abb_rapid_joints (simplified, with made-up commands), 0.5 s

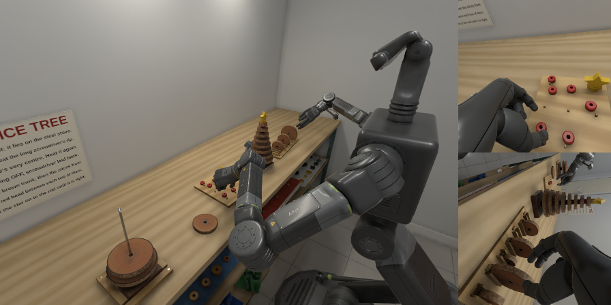R joints 32 67 -4 60 111 -87 -131, 481 -559 128, 67 5 -74, -7 100 0, 27, tips 15 26 124, 24 68 125, 6 68 125, -10 40 66, -21 39 60. L joints 49 43 -55 118 25 -83 96, 510 158 72, 20 -35 -91, -87 -50 0, 21, tips 15 -22 125, 16 -72 126, 6 -43 74, -10 -40 66, -22 -39 60. Torso joints 267. Base. Camera 22 802 646, 52 -72 -46, -80 -60 2
T_ROB_R: MoveAbsJ [31.6,66.8,-4.1,60.2,111.3,-86.9,-130.8], v10, fine, tool0;
T_ROB_R: g_MoveTo 27.4;
T_ROB_R: Set_thumb [14.8,25.8,124.1];
T_ROB_R: Set_index [23.9,68.3,125.3];
T_ROB_R: Set_middle [6.0,68.1,125.4];
T_ROB_R: Set_ring [-9.6,40.2,66.1];
T_ROB_R: Set_little [-21.3,39.1,59.7];
T_ROB_L: MoveAbsJ [48.6,43.4,-54.6,117.8,24.9,-82.7,96.1], v10, fine, tool0;
T_ROB_L: g_MoveTo 20.7;
T_ROB_L: Set_thumb [15.3,-21.8,124.7];
T_ROB_L: Set_index [15.6,-71.8,125.6];
T_ROB_L: Set_middle [5.8,-43.3,74.0];
T_ROB_L: Set_ring [-10.1,-40.0,66.1];
T_ROB_L: Set_little [-21.6,-38.8,59.6];
Set_torso [266.5];
Set_base [0.0,0.0,0.0];

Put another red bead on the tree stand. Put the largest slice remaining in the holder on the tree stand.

T_ROB_R: MoveAbsJ [38.2,62.4,-8.2,53.5,107.1,-87.4,-134.3], v80, fine, tool0;
T_ROB_R: Set_thumb [15.0,25.7,124.1];
T_ROB_R: Set_middle [6.0,68.2,125.4];
T_ROB_R: Set_ring [-9.7,40.2,66.2];
T_ROB_R: Set_little [-21.1,39.2,59.9];
T_ROB_L: MoveAbsJ [45.1,43.3,-55.6,115.5,21.3,-78.5,96.7], v80, fine, tool0;
T_ROB_L: Set_thumb [15.4,-21.7,124.7];
T_ROB_L: Set_index [15.5,-71.6,125.6];
T_ROB_L: Set_middle [5.7,-43.4,74.2];
T_ROB_L: Set_ring [-10.2,-39.9,65.5];
T_ROB_L: Set_little [-21.3,-38.7,59.7];
Set_base [0.0,0.1,0.0];
